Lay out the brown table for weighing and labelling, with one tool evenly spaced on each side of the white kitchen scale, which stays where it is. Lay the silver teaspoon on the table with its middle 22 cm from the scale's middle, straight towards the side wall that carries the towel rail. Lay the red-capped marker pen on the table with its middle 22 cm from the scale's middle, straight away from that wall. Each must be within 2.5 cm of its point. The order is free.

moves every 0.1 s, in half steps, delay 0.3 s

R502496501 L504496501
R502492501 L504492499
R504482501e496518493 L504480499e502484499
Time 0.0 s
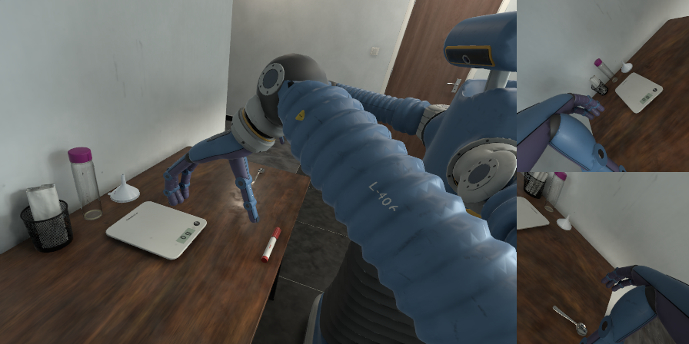C528 R516587476500600500406500533116t515473639i523611642m506611642r489611637e594556577 L490570341500600500594500467116t515527639i523389642m506389642r489388637e575559235

R504468501499500502500e495522488 L504468499e504468499
R504456501e497510487 L504454501499500502500e500468500
R504452501e496502484 L504452501e488492507
R502444501e496492482 L504444501e480502511
R502448501e498486485 L502448501500500500500e485492510
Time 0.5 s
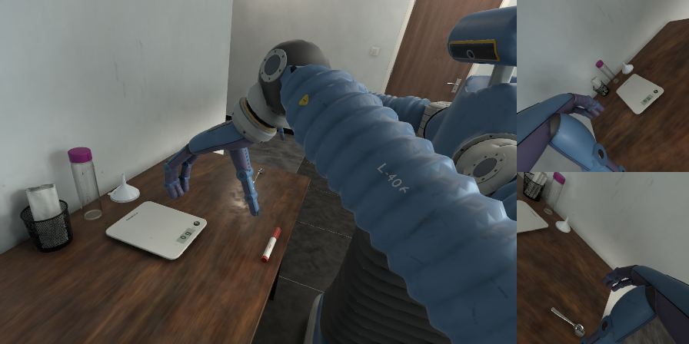C528 R516582476500600500406500533116t515473639i523611642m506611642r489612637e594558576 L490566340500600500594500467116t515527639i523389642m506389642r489388637e576555235

R501454502e501482488 L502454501e492482508
R503456503e501480488 L504454501e492476506
R504458501e501478488 L503454503e494474507
R502458501e501478488 L503456503e497472505
R502452501e499476487 L502454501e497468505
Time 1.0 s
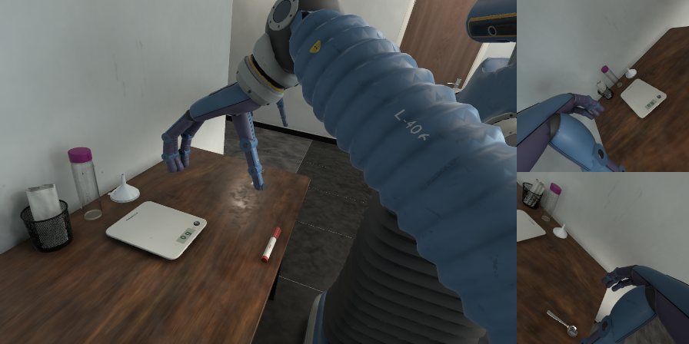C528 R516569476500600500406500533116t515473639i523611642m506611642r489612637e594555573 L490553340499600500594501467116t515527639i523389642m506389642r489388637e574550237

R502454501e499476487 L502452501e495468505
R502456501e499478487 L502454501e495468505
R501458502e499478487 L503456503e497466503
R503460503e501478490 L503458503e499466504
R503460503e499482487 L503458503e497466503
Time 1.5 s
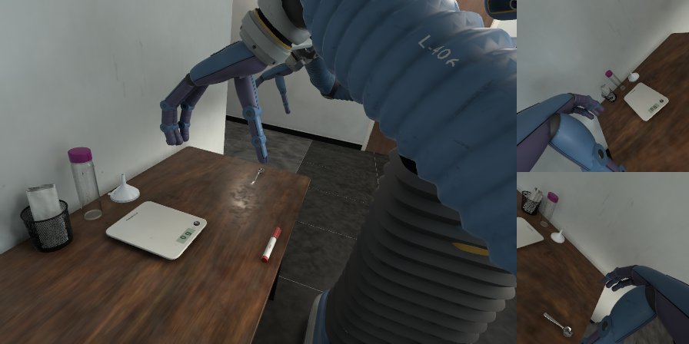C528 R516557476500600500406500533116t515473639i523611642m506611642r489612637e595548571 L490541340499600500594501467116t515527639i523389642m506389642r489388637e573540238

R504458501e497484487 L502458501e497468503
R502462501e496486484 L502460501e497470503
R502462501e496490484 L501462502e497468503
R502468501e496496482 L501466502e499466502
R504478501e500504484 L504476501e507464498
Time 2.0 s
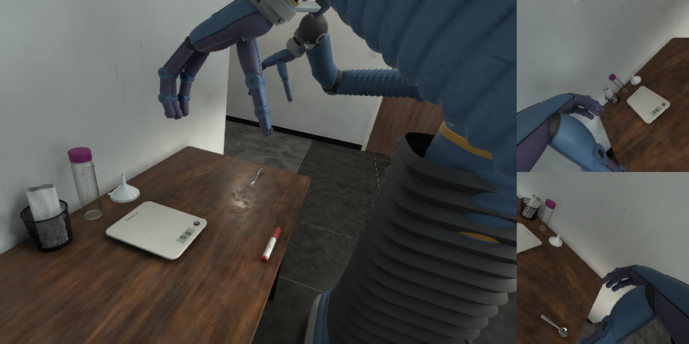C528 R516547476500600500406500533116t515473639i523611642m506611642r489612637e595543568 L490531340499600500594501467116t515527639i523389642m506389642r489388637e573531238

Re498514483 L504488501e506478500
Le499496502
hold
hold
L504492501500500500500
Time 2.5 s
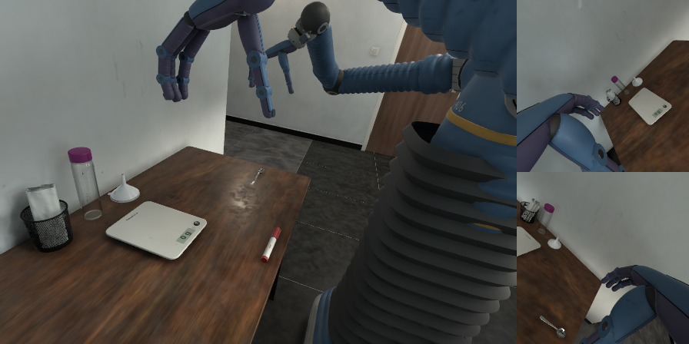C528 R516542476500600500406500533116t515473639i523611642m506611642r489612637e595542565 L490525341499600500594501467116t515527639i523389642m506389642r489388637e574521238

hold
Lr500501500
Lr499518501
Lr499557486
Li501500500r501575450
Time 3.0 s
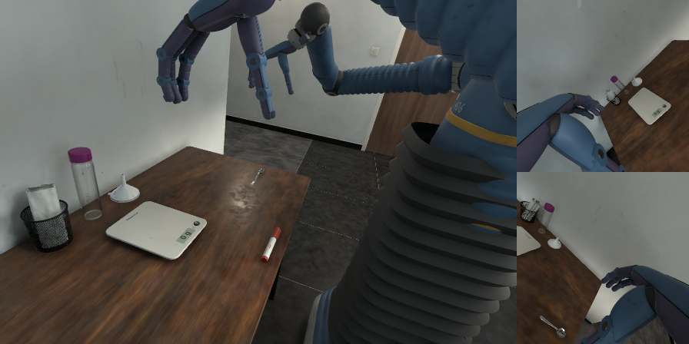C528 R516542476500600500406500533116t515473639i523611642m506611642r489612637e595543565 L490526341499600500594500467116t515527639i523389642m506389642r489389637e574522238

Lr503551440
Lr502519458
hold
Lr500500492
R501494502499500498500 L503496503t500499501i500501500m500501500r500499494
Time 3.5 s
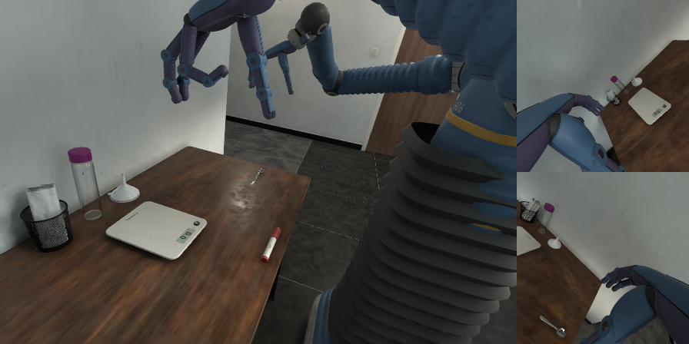C528 R516542476500600500406500533116t515473639i523611642m506611642r489612637e595543565 L490526341499600500594500467116t515527639i524389642m506389642r491468583e574522238

R498486508489500493500e503490505 L508512508t500496502i500505500m500505500
R492478514476498487500e512476518 L514532516t500493502i500508500m500508500
R490474520469498483500e518468526 L522554527t500490502i500510500m500510500
R491478518467498483500e519472524 L527572532500498500500t500489501i500510500m500510500
R491478516467500483500e511488511 L531582537t500491503i500510500m500511500
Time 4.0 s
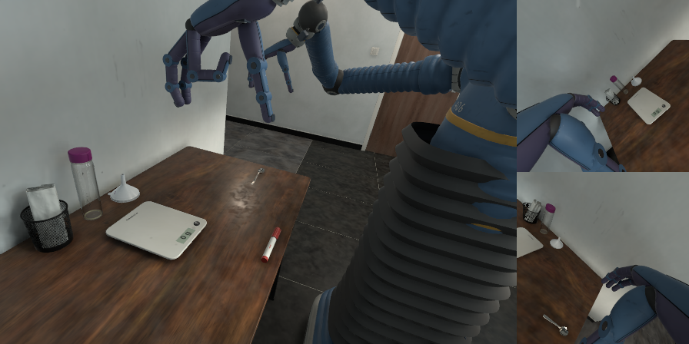C528 R515541476503600495406505533116t515473639i523611642m506611642r489612637e595542565 L491528342500600500594500467116t515525640i524393642m506393642r491468571e574522238

R492480514467500483500e509508505 L533590540500498500500t500489501i500510500m500511500
R493486512467498483500 L534596542t500489500i500510500m500511500
R493486512467498483500 L534596542500498500500t500491498i500511500m500510500
R492486514469498483500 L534596542t500498499i500511500m500510500
R492486514469498483500 L534596542500498500500t500495498i500505500m500505500
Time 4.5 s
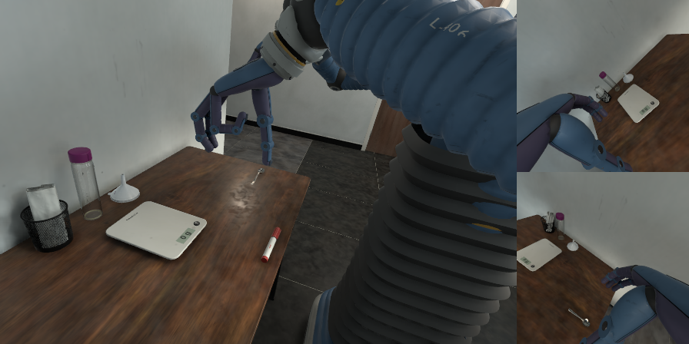C528 R513535479519592466408529526116t515473639i523611642m506611642r489612637e600537570 L498550351500600499595500468082t515507644i524410642m506410642r491468571e577524237

R494488513468498481500 L534594542t500494499i500504500m500505500
R495486511468498481500 L534594542500498500500t500493501
R495488511469500483500 L536596543t500496500
R494488513469500483500 L534596542500498500500t500499500
R494488513467498483500 L536594543500498500500t500495501i500504499m500503499r500500499
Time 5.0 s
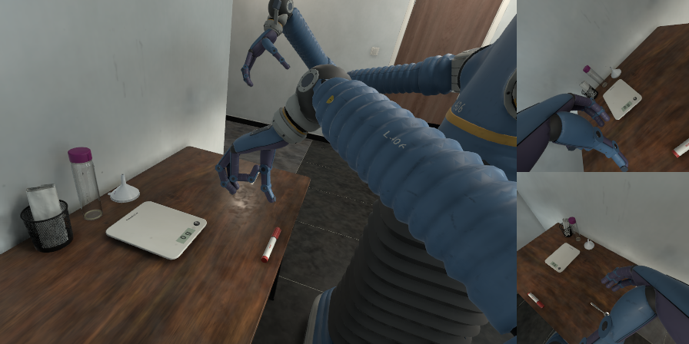C528 R511532480534574442414550513116t515473639i523611642m506611642r489612637e601544569 L506576362500600500595500470063t515499643i524422642m506422642r491468571e575539241

R493486511467498483500 L538592545t500498500i500501500m501500500r501500500
R493486511469498483500 L539582548500498500500e506582539
R493486511470498482500 L538570550e505578543
R493484512471498484500 L537554549i500499500m500499500e503570542
R493484511473498484500 L536540545r499500500
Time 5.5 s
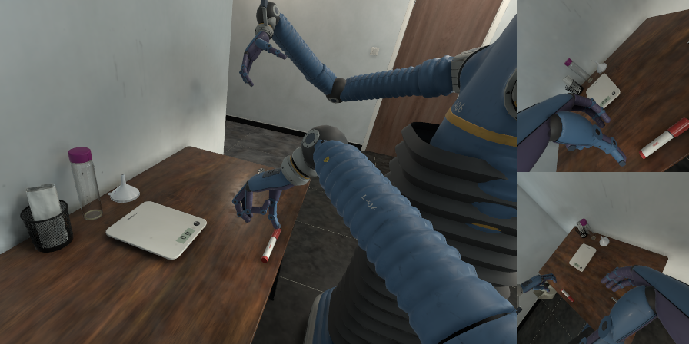C528 R509528482545548425423564495116t515473639i523611642m506611642r489612637e601551566 L515602373500600500596500471055t515494644i524424642m506424642r492468570e576561248

R498488508484500491500 L531526537
R501492504 L525516530
R503494503498500499500 L516506519
L508500508500498500500
hold
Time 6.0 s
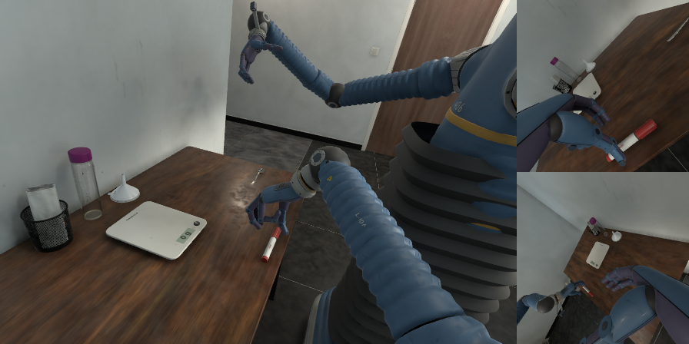C528 R507524484550526418431570480116t515473639i523611642m506611642r489612637e600556563 L523614384500600500596500472056t515494644i524423642m507423642r491468571e578578258

hold
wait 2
R504496501 L502494501
R506494502 L504492501
hold
hold
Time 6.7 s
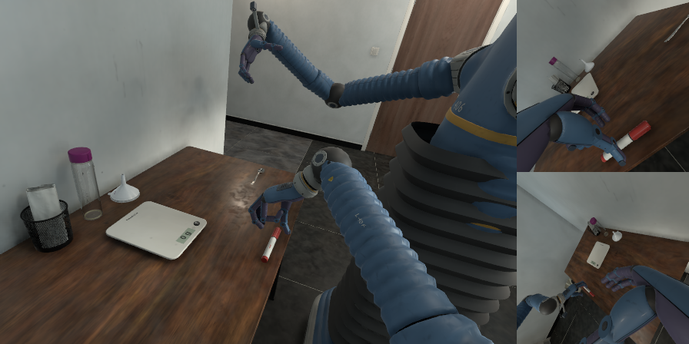C528 R507524484551525418432570480116t515473639i523611642m506611642r489612637e600556563 L524615386500600500596500473056t515494644i524423642m507423642r491468571e578581260

hold
L502518501500506500500t500497500i500502500m500502500
L502540501500512500500t500495500i500506500m500506500
L502552501499510502500t499495500i500509500m500509500
L501550502499506502500t499495500i500505500m500505500
L503540503t500496500i500505500m500505500
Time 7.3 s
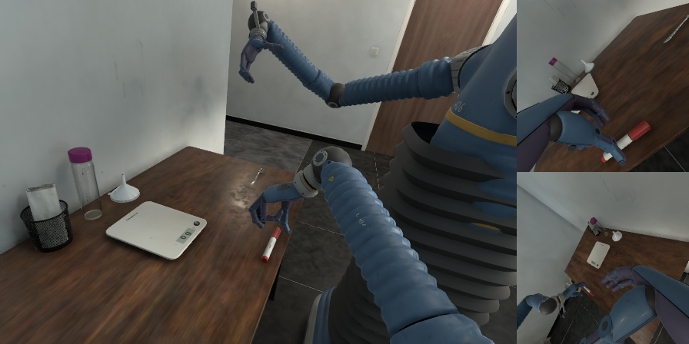C528 R508523484551525418432570480116t515473639i523611642m506611642r489612637e600556563 L525616386500600500596500471054t515493644i524423642m507423642r491468571e578580260

L504528501t500491501i499504499m500504499r500500499
L504512501t500499500i500501500m500501500r501500500
L502502501i500500501m499500500
Li500499501m500500501
Lt500503500
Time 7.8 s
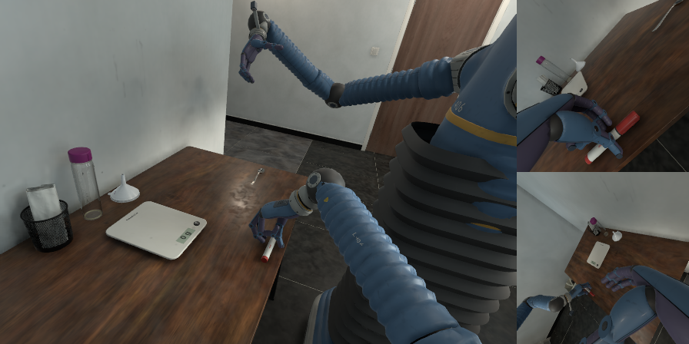C528 R508523484551525418432570480116t515473639i523611642m506611642r489612637e600556563 L525628386500600500594500466034t515483645i524434642m507433642r491468570e582583259

Lr499500500
L502500501
L502504501
L502504501
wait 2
L502500501t500497500i500504500m500504500
L504496501t500496500i500505500m500506500
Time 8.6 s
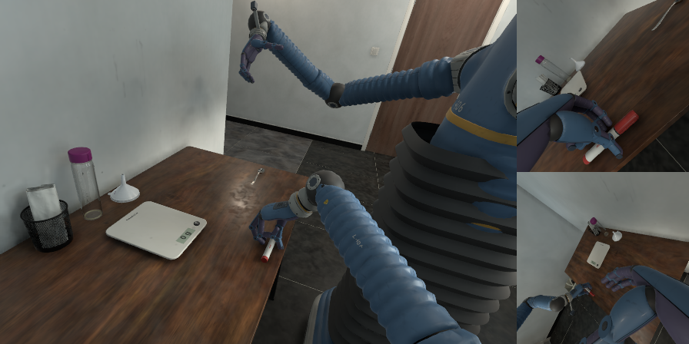C528 R508523484551525418432570480116t515473639i523611642m506611642r489612637e600556563 L524629386500600500594500466035t515484645i523434642m507434642r491468570e582583259

Lt500495500i500505500m500506500
R504496501 Lt500495500i500505500m500506500
Lt500495500i500505500m500506500
Lt500495500i500505500m500506500
Lt500495500i500505500m500506500
Lt500495500i500505500m500506500
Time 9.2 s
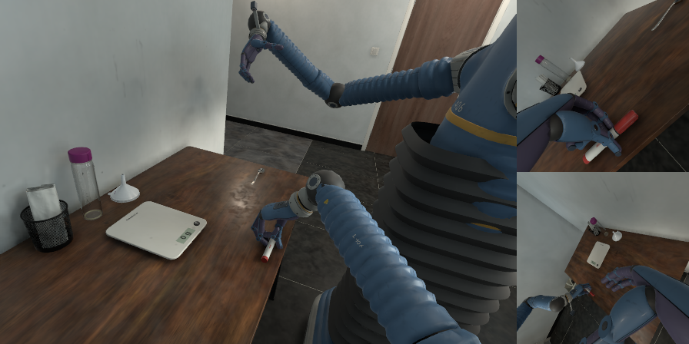C528 R508523484551525418432570480116t515473639i523611642m506611642r489612637e600556563 L525629386500600500594500466023t515480644i523441642m507442643r491468570e582583259

Lt501500500i500506500m500501499
Lt500496500i500502499m499503498
L502496501t500491500i499502498m499504497r500500497
L502480501t501487500i499503497m500506497r500500496
L499462502i499504498m500506497e484488500
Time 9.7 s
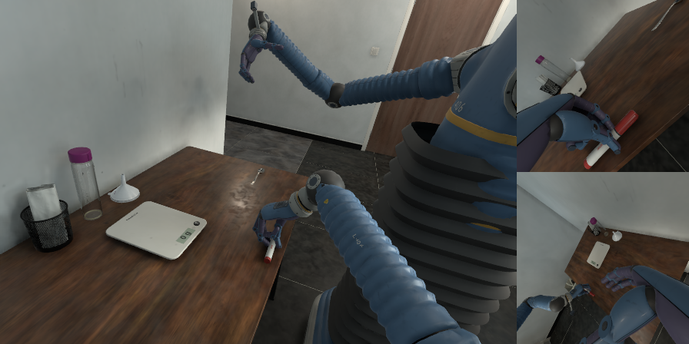C528 R508523484551525418432570480116t515473639i523611642m506611642r489612637e600556563 L525629386500600500594500466016t515478644i524447643m507447643r491468570e582583259

L494448507i499506498m500507497r500499496
L490444514
L485452519r500499496
L485466519
L488480513t500489500r500499497
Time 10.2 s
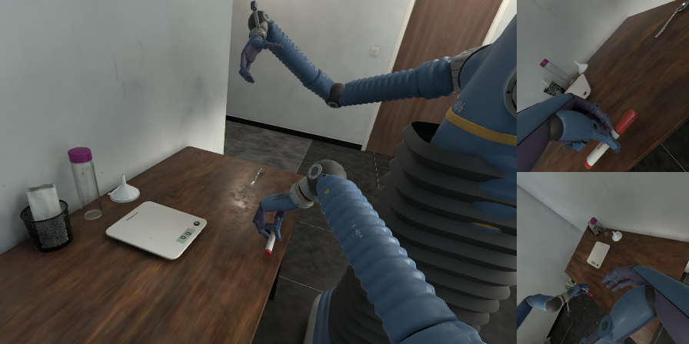C528 R508523484551525418432570480116t515473639i523611642m506611642r489612637e600556563 L524621387500600500594500466014t515476644i524446642m507447643r491468565e580581260

Lr500499497
hold
L504498499r500499498
hold
Lt501489500i499505498r500498499
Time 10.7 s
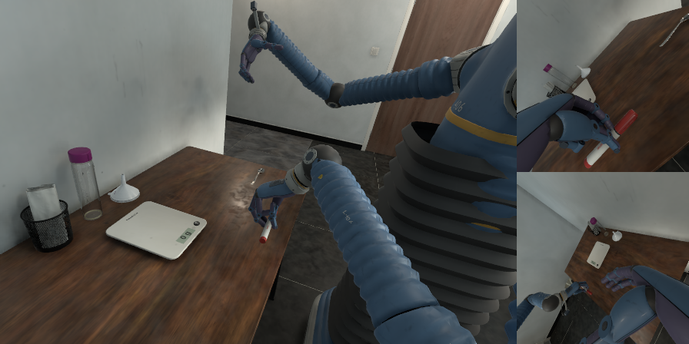C528 R508523484551525418432570480116t515473639i523611642m506611642r489612637e600556563 L520616390500600500594500466014t514476644i524446642m507447643r491466560e575582264

hold
L502498501
hold
hold
hold
L488492515
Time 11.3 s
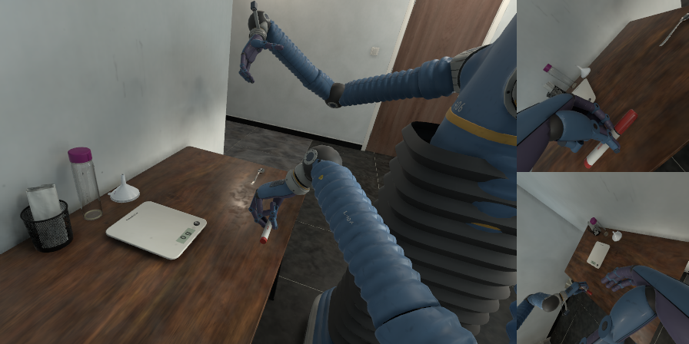C528 R508523484551525418432570480116t515473639i523611642m506611642r489612637e600556563 L521616390500600500594500466014t515476644i524446642m507447643r491464558e575582264

L471486532
L454482548
L441480559
L432480569e440530583
L426482575
L423488577
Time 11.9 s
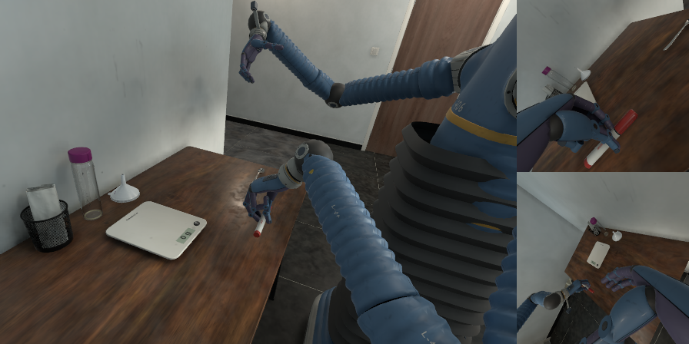C528 R508523484551525418432570480116t515473639i523611642m506611642r489612637e600556563 L515614395500600500594500466014t515476644i524446642m507447643r491464558e570586271

L421490578
L422494576
L422496576
L422496576502500501500e451500588
L422498576e454494587
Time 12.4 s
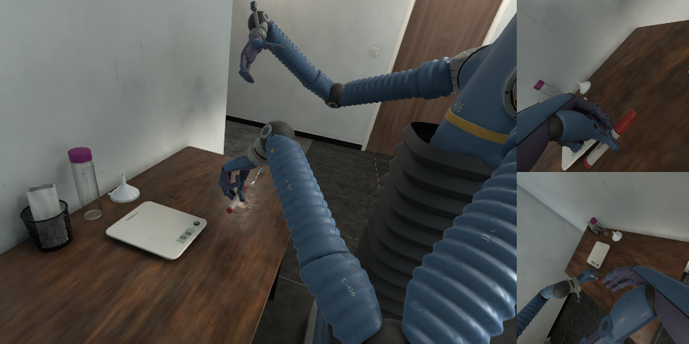C528 R508523484551525418432570480116t515473639i523611642m506611642r489612637e600556563 L494611415500600499594500466014t515476644i524446642m507447643r491464558e555593294

L425506573
L430516566
L447536552
L466554534
L483558516
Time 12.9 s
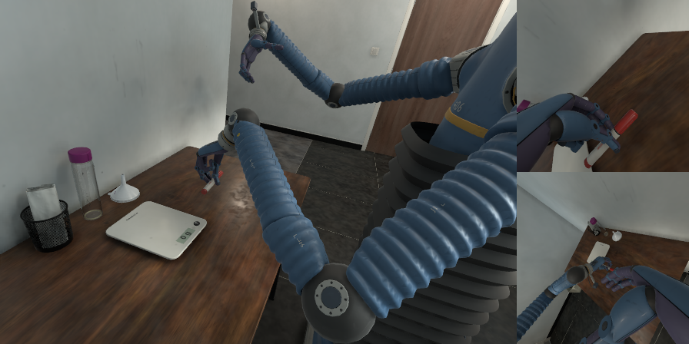C528 R508523485551525418432570480116t515473639i523611642m506611642r489612637e600556563 L473612435501600499594499466014t515476644i524446642m507447643r491464558e543593318

L495552503
L501540498
L502528499
L502512499
hold
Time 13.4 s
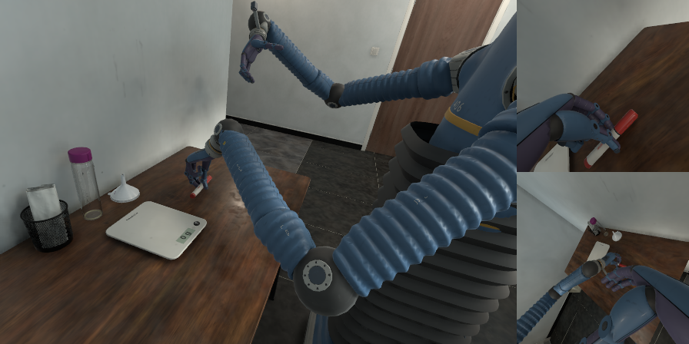C528 R508523485551525418432570480116t515473639i523611642m506611642r489612637e600556563 L464625443500600500594499466014t515476644i524446642m507447643r491464558e543596328

hold
L501500498t501492500i499504498m499505498
Lt500497500i500501499m500502499
Lt500501500i500499500m500499500
hold
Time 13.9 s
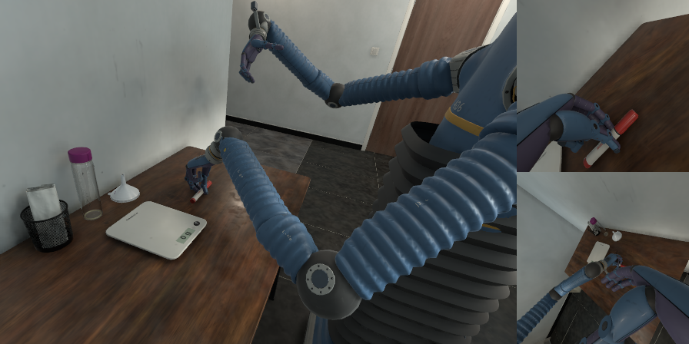C528 R508523485551525418432570480116t515473639i523611642m506611642r489612637e600556563 L464629443500600500594500466014t515476644i524446642m507447643r491464558e544598328

Lt500501500i500499500m500499500
L502500499t500501500i500499500m500499500
Lt500504500i500497500m500497500
Lt500508500i500492500m500491500r500502503
Lt500510500m500487499r500502506
Lt500509500i500495500r500502506
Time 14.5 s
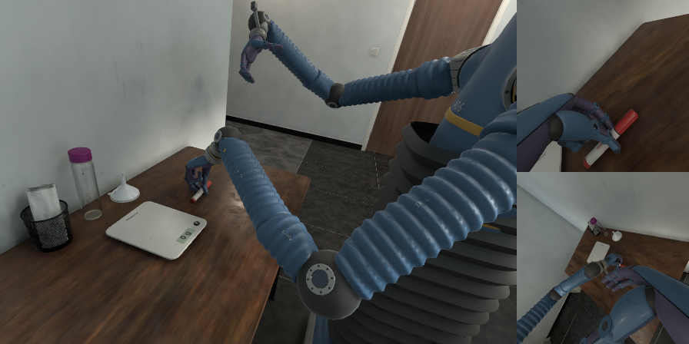C528 R508523485551525418432570480116t515473639i523611642m506611642r489612637e600556563 L464629443500600500594500466018t515477644i524444642m507445643r491464558e544598328

L502496499t500507500m500497500r500501507
L502480499t500509499i500496500m500498500r500502506e489490501
L504458499t500511498i500493500m500496500
L509434505t500505499i500493500m500495500r500501502
L519426513t500498500i500496500
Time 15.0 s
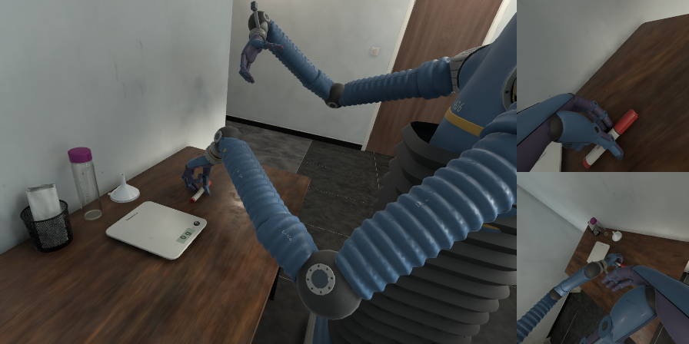C528 R508523485551525418432570480116t515473639i523611642m506611642r489612637e600556563 L464629443500600500594500466038t515487645i524436642m507433642r491467565e544598328

L541432532t500495501
L563448550500498500500t500495501r500500501
L579472561t500497500
L582488564498496499500e504516553
L584498564e508516556
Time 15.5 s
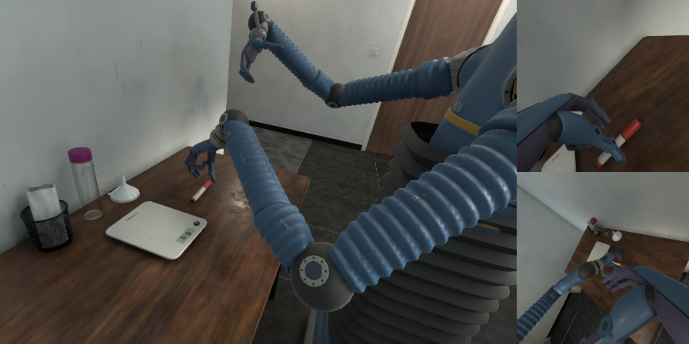C528 R508523485551525418432570480116t515473639i523611642m506611642r489612637e600556563 L469615447500600500594500466049t515492644i524428642m507428642r491468570e540594330

L584496566500498500500e511520559
L584500564500498500500e517522560
L583502562500496500500e517522560
L576504558e518518557
L569508552
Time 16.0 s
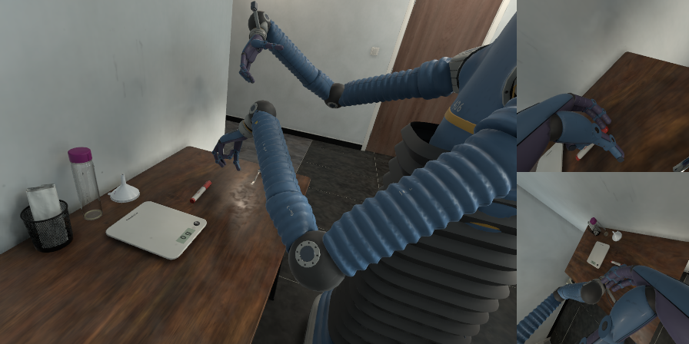C528 R508523485551525418432570480116t515473639i523611642m506611642r489612637e600556563 L490611464500600500595500469046t515489644i524428642m507428642r491468571e542599343

L557510542
L548514536500498500500
L538512527
L530508520
L518504511
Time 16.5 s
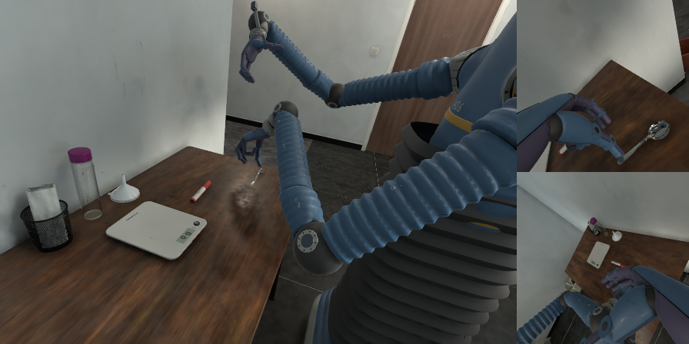C528 R508523485551525418432570480116t515473639i523611642m506611642r489612637e600556563 L509614479500600500596500471046t515488644i524428642m507428642r491468571e547604357

hold
hold
hold
hold
hold
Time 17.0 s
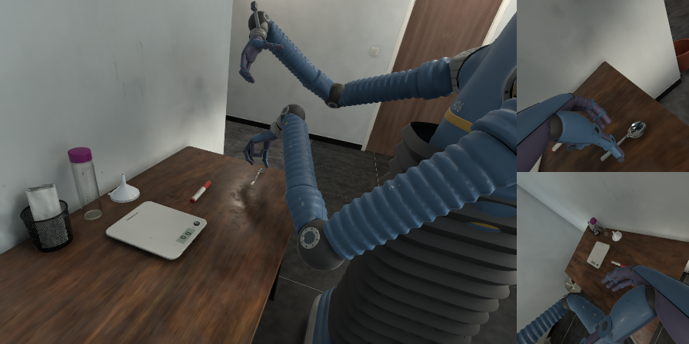C528 R508523485551525417432570480116t515473639i523611642m506611642r489612637e600556563 L515617484500600499596500471046t515488644i524428642m507428642r491468571e550606361

L499494496
hold
L499496496
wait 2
L501516498500504500500t500498500i500502500m500502500
L500538500500506500500t500495500i500506500m500505500e504504486
L500548500500506500500t500492500i500509500m500508500
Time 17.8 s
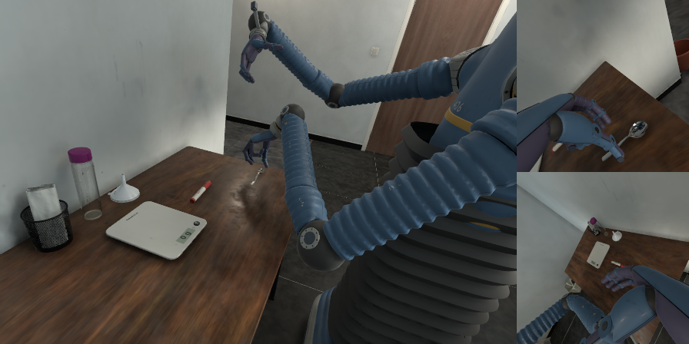C528 R508523485551525417432570480116t515473639i523611642m506611642r489612637e600556563 L514616484500600500596500471046t515488644i524428642m507428642r491468571e550606361

L500546500t500495500i500505500m500510500
L502538501t500495500i500505500m500505500
L500526500t500499500i500501500m499500500
L500510500t500494500i500503499m500501499r500500499
L501500498t500490500i499505498m500504498r500500496
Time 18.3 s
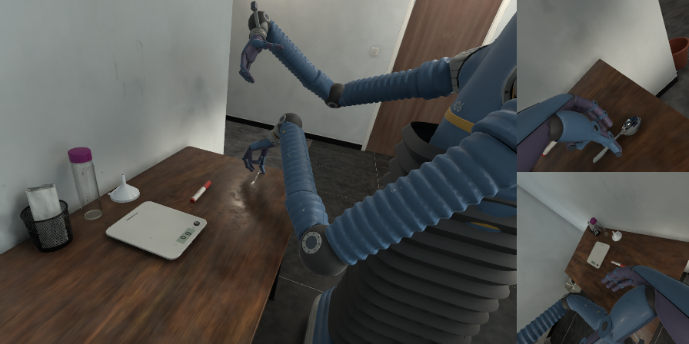C528 R508523485551525418432570480116t515473639i523611642m506611642r489612637e600556563 L514626484500600499595500468029t515481644i524436642m507436642r491468571e552608358

Lt501488500i499505498m500505498
Lt501489500i499504499m500504499r500500496
Lt500500499i501498502m500499502r500500503
Lt500498500i501500502m500501502
L501496498t500495499i501502501m500503501
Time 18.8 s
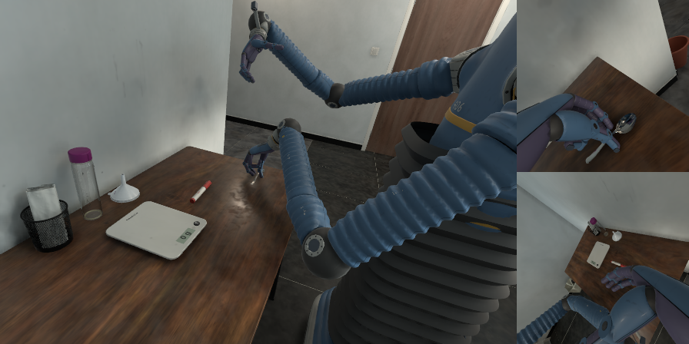C528 R508523485551525417432570480116t515473639i523611642m506611642r489612637e600556563 L514629484500600499595500468016t515473644i523442640m506441640r491468567e553609358

Li500504500m500505500
Lt500495499i500505500m500505500
Lt500495499i500505500m500505500
Lt500501500i500505500m500499500
Lt500498500i499501500m500502499
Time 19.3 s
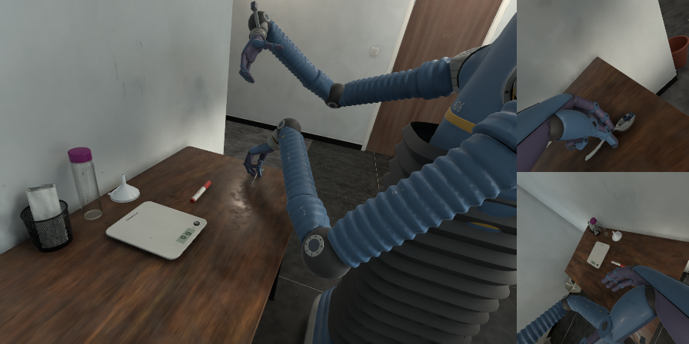C528 R508523485551525417432570480116t515473639i523611642m506611642r489612637e600556563 L514629484500600499595500468007t515467644i524444642m506445642r491468570e553609358

Lt500493500i499502499m500504498r500500498
Lr500500496
Lt501492499
Li499503498m499504498r500499496
Lr500499496
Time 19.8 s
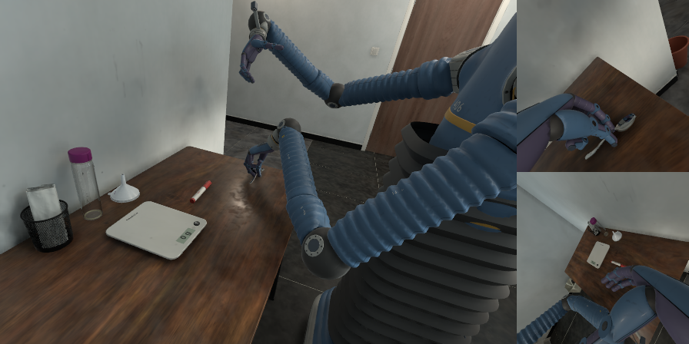C528 R508523485551525417432570480116t515473639i523611642m506611642r489612637e600556563 L514629484500600499595500468004t515465644i524448643m507446643r491468570e553609358

L501494498
L501480498r500499497
L501462496
L496448491r500499497
L492444483e478482496
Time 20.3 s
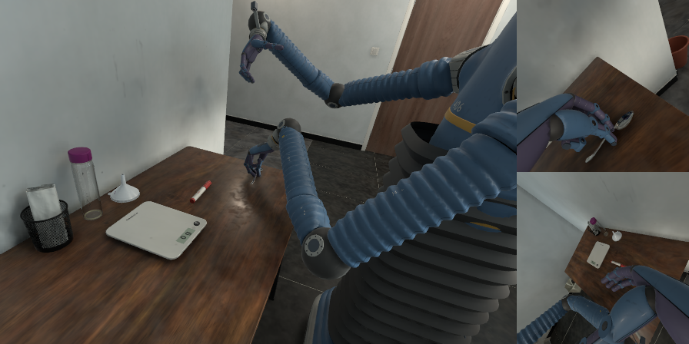C528 R508523485551525417432570480116t515473639i523611642m506611642r489612637e600556563 L514629484500600499595500468003t515464643i523447642m506447642r491467563e553609358

L488452476
L486466474
L492480483
L498490493
hold
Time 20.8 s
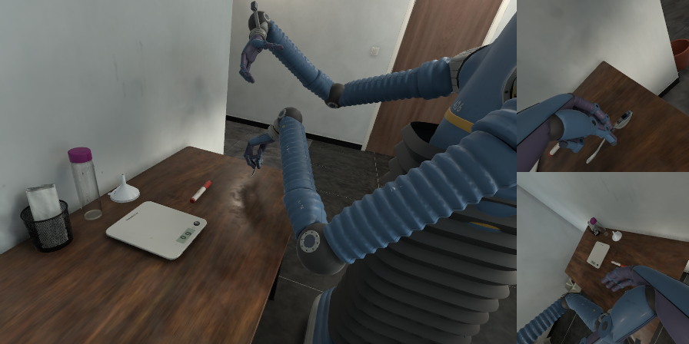C528 R508523485551525417432570480116t515473639i523611642m506611642r489612637e600556563 L512618481500600500595500468003t515464643i523447642m506446642r491466559e549605357

hold
L491492481
L480486459
L467482437
L456480424e487486434
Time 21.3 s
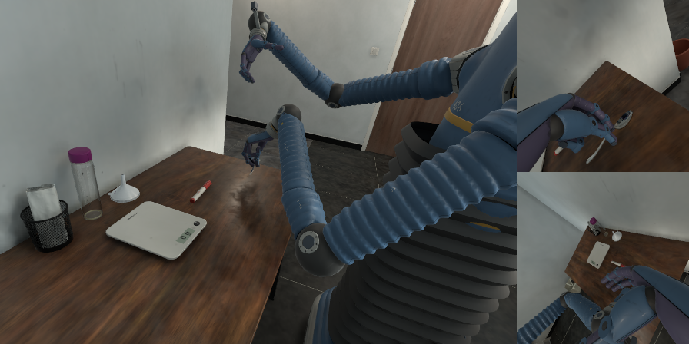C528 R508523485551525417432570480116t515473639i523611642m506611642r489612637e600556563 L511616479500600499595500468003t515464643i523447642m506446642r491466559e548605356

L451482414e485482424
L446484407e491480417
L445488403t500494500r500499500e496482414
L443492402e500480415
L443496402e502480416
